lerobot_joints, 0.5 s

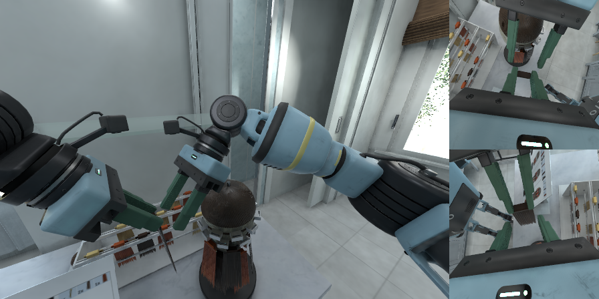R joints 127 13 -73 81 127 -86 -51, 440 70 393, -37 52 -77, 81 58 0, 55. L joints 146 52 -83 127 105 -68 -153, 418 103 406, 35 -49 -80, -82 -58 0, 27. Torso joints 393. Base. Camera 212 -7 597, 94 -7 -34, -7 -100 0
{"right_j1.pos": 126.7, "right_j2.pos": 12.8, "right_j3.pos": -72.6, "right_j4.pos": 80.7, "right_j5.pos": 127.4, "right_j6.pos": -85.7, "right_j7.pos": -50.6, "right_grip.pos": 50, "left_j1.pos": 145.6, "left_j2.pos": 51.6, "left_j3.pos": -82.7, "left_j4.pos": 127.2, "left_j5.pos": 105.5, "left_j6.pos": -68.0, "left_j7.pos": -153.3, "left_grip.pos": 24, "t1.pos": 392.8, "forward.pos": 0.0, "left.pos": 0.0, "turn_left.pos": 0.0}

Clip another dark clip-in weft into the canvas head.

{"right_j1.pos": 124.8, "right_j2.pos": 11.9, "right_j3.pos": -73.5, "right_j4.pos": 83.4, "right_j5.pos": 125.4, "right_j6.pos": -82.7, "right_j7.pos": -49.1, "right_grip.pos": 50, "left_j1.pos": 145.6, "left_j2.pos": 51.6, "left_j3.pos": -82.7, "left_j4.pos": 127.2, "left_j5.pos": 105.5, "left_j6.pos": -68.0, "left_j7.pos": -153.3, "left_grip.pos": 13, "t1.pos": 392.8, "forward.pos": 0.0, "left.pos": 0.1, "turn_left.pos": 0.0}
